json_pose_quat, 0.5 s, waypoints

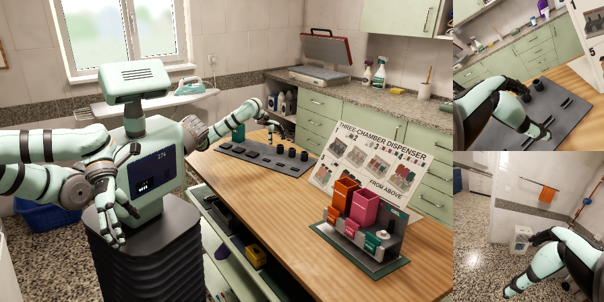R 349 -261 339, 43 20 -88, 59 -80 11, 81, tips 13 -10 103, 18 89 104, 3 90 105. L 133 679 151, 31 -6 -95, -20 -98 0, 72, tips 13 3 105, 18 -81 105, 3 -82 106. Base. Camera 853 -536 760, -59 69 -43, 77 64 -3
{"right": {"position": [0.349, -0.261, 0.339], "rotation": [0.024, -0.918, -0.314, -0.243], "gripper": 0.081, "thumb": [0.013, -0.010, 0.103], "index": [0.018, 0.089, 0.104], "middle": [0.003, 0.090, 0.105]}, "left": {"position": [0.133, 0.679, 0.151], "rotation": [0.016, 0.982, -0.098, 0.160], "gripper": 0.072, "thumb": [0.013, 0.003, 0.105], "index": [0.018, -0.081, 0.105], "middle": [0.003, -0.082, 0.106]}, "base": [0.000, 0.000, 0.000]}

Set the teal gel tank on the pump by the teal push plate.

{"right": {"position": [0.348, -0.261, 0.339]}, "left": {"position": [-0.049, 0.750, 0.152], "rotation": [0.008, 0.985, -0.048, 0.167], "index": [0.018, -0.082, 0.105], "middle": [0.003, -0.081, 0.105]}}
